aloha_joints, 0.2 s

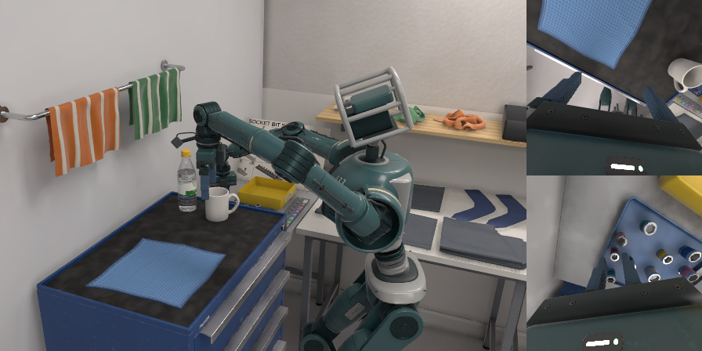R joints 98 50 -122 57 -71 72 72, 547 -462 56, 0 0 -100, -94 -34 0, 27. L joints 136 24 -117 72 -50 98 -139, 493 156 384, 0 0 -100, 0 -100 0, 110. Torso joints 360. Base. Camera 254 1513 973, 6 -93 -37, -100 -7 2
[2.368, 0.414, -2.046, 1.253, -0.865, 1.714, -2.428, 1.00, 1.708, 0.876, -2.127, 1.001, -1.237, 1.251, 1.264, 0.24, 0.360, 0.000, 0.000, 0.000]

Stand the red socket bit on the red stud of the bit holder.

[2.368, 0.414, -2.046, 1.253, -0.865, 1.714, -2.428, 1.00, 1.675, 0.871, -2.125, 0.993, -1.237, 1.222, 1.262, 0.24, 0.360, 0.000, 0.000, 0.000]
